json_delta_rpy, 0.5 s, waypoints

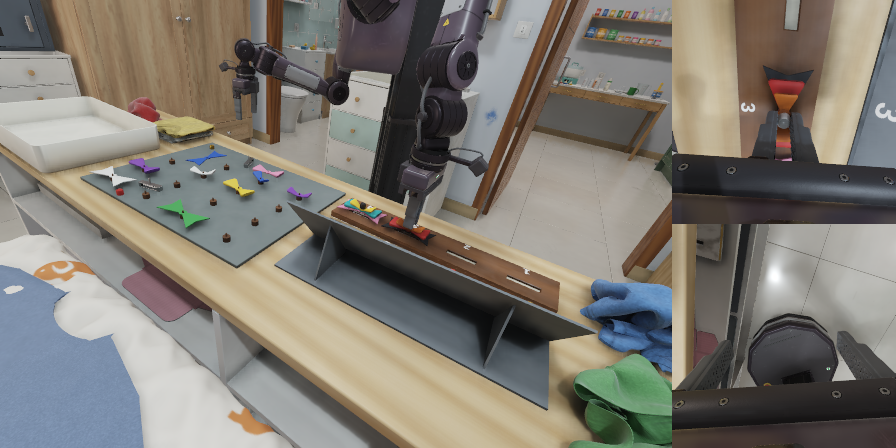R 442 -110 835, 0 0 -100, -26 -96 0, 110. L -27 576 835, 0 0 -100, 59 81 0, 13. Base. Camera 184 1130 1157, -9 -84 -53, -99 3 12

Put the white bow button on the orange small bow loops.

{"right": {"position": {"x": 0.0, "y": -0.3, "z": 0.0}}, "left": {"position": {"x": -0.5, "y": 0.4, "z": -4.3}, "rotation": {"roll": 0.1, "pitch": 0.1, "yaw": 0.0}, "grip": 0.07}, "base": {"forward": 0.0, "left": -0.3, "turn_left": 0.0}}
